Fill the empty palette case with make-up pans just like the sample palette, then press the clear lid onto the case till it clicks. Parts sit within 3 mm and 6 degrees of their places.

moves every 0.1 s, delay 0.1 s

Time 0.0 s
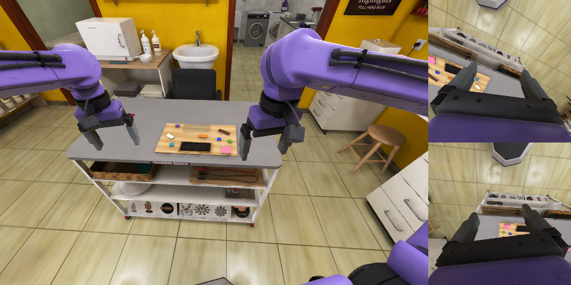C544 R530580324500600501402500480094e605536289 L429589342500600500402500480094e416517260

hold
B503500496
B511500485
B522499470
B532499455
R502502505 L502502506 B541498443
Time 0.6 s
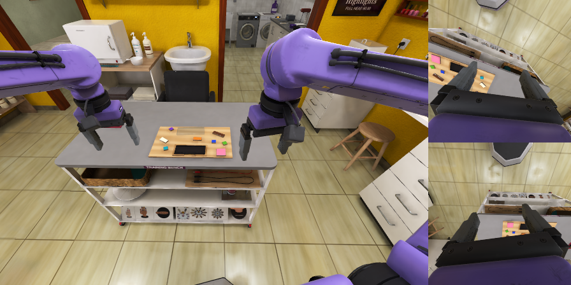C544 R530579325500600501402501480094e605536290 L429588342500600501402500480094e416517259

B548497434
B552497428
L502500501 B554496427
B553496426
B550497431
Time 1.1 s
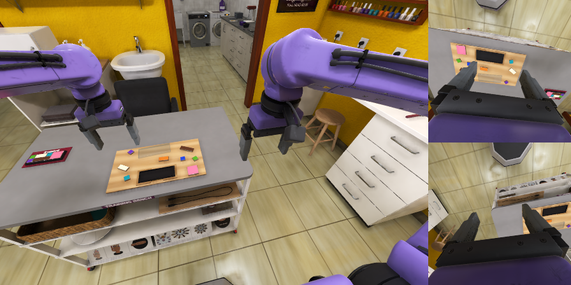C544 R531580324500600501402500480094e605536289 L429589342500600500402500480094e416517255

B544497441
B537498450
B528499462
L500498496 B517499478
R499499497 L499498496
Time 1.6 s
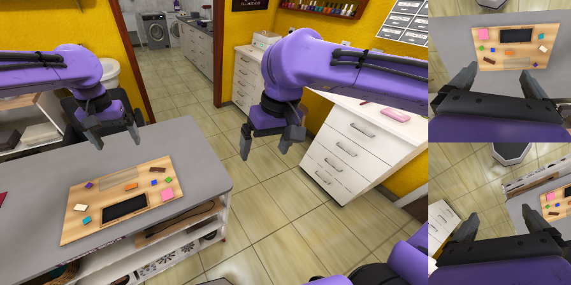C544 R530580324500600500402500480094e605536287 L429589342500600500402500480094e416517258

L498498495
hold
R499499499
hold
hold
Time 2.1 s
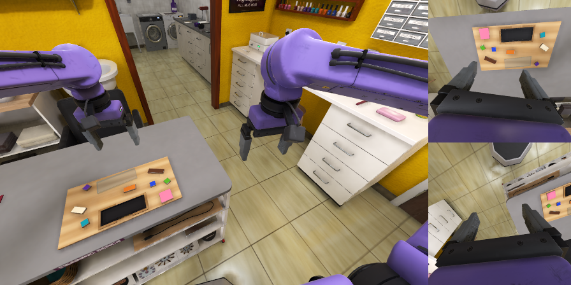C544 R530580324500600501402500480094e606536289 L429589342500600500402500480094e416517261

hold
hold
L503507497500506500500
L507516497500512500493
L513529496500521500500
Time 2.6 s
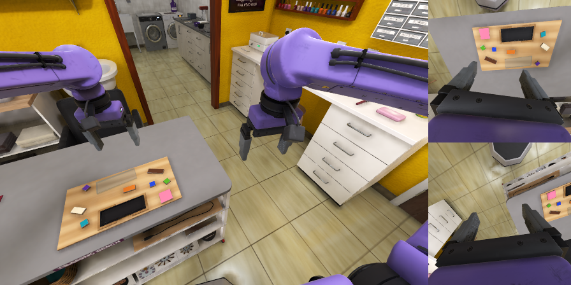C544 R530580324500600501402500480094e605536289 L429590341500600500401500483092e416517261

L517539495500527500492
L521549493500533500500
L523555492500538500493
L525562491500541500500e487521521
L526567490500543499492
